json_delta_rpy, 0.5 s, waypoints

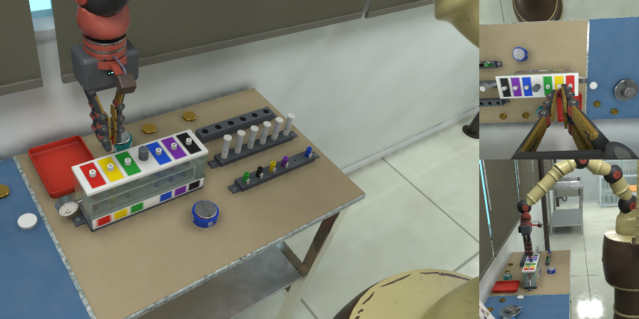R 613 309 216, 0 -1 -100, -16 99 -1, 10. Camera 0 447 782, 59 -41 -69, -43 -89 16

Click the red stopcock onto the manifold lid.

{"arm": {"position": {"x": -0.1, "y": 36.2, "z": -29.2}, "rotation": {"roll": 0.5, "pitch": 0.0, "yaw": 0.0}, "grip": 0.05}}
